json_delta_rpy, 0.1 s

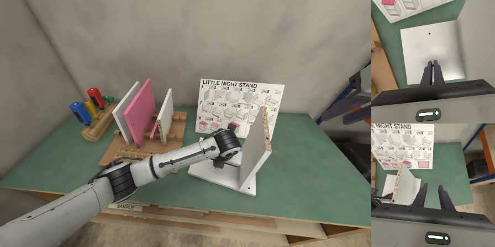R 460 -363 357, 46 -14 -88, -25 -97 2, 36. L 478 -97 55, 33 -7 -94, -23 -97 -1, 6. Base. Head 6 43. Camera 152 8 590, 72 7 -69, 10 -100 0

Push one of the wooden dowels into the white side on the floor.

{"left": {"position": {"x": -0.4, "y": -0.1, "z": -4.0}, "grip": 0.00}}
